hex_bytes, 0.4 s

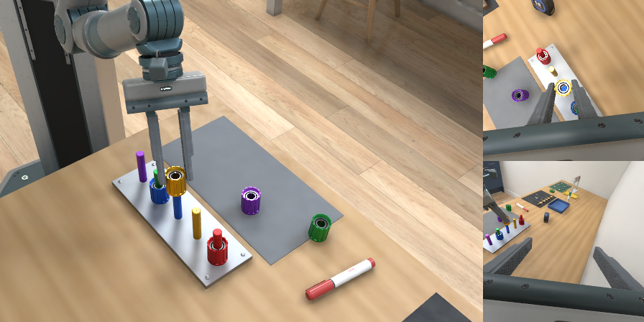R -506 498 601, 74 47 -48, -49 -12 -86, 128. L -94 721 699, 10 90 -43, -97 0 -23, 34. Camera 839, 2 70 71, 100 -2 0

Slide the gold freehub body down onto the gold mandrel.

8008008008008008000009D671C894800800800FFF
